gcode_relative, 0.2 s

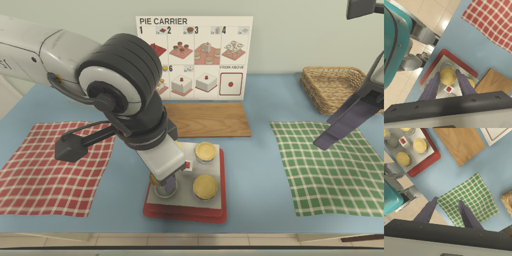R 339 -276 1038, 0 0 -100, 70 -71 0, 67. L 286 67 943, 0 0 -100, 76 65 1, 50. Base. Head 0 52. Camera 145 0 1297, 62 0 -79, 0 -100 0

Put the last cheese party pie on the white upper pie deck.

T2 G91 G1 X-3.9 Y-2.8 Z-17.1 A0.1 B0.4 C0.4 S49.4
